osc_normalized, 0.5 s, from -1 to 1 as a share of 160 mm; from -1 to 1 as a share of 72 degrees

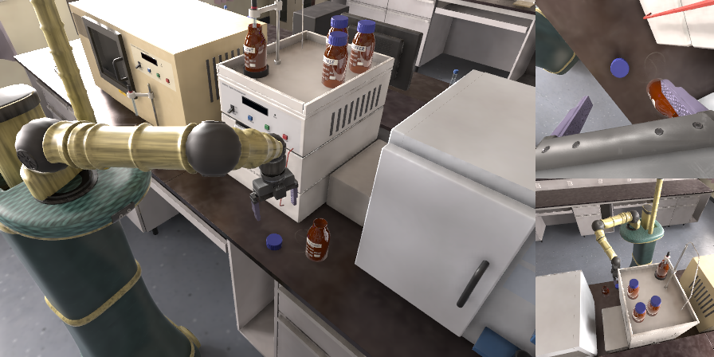R 376 397 169, 4 6 -100, 46 89 7, 110. Camera 820 -249 951, -45 61 -65, 81 59 -1

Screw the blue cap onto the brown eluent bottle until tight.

[-0.002, 0.021, -0.207, -0.036, 0.025, 0.107, -1.00]
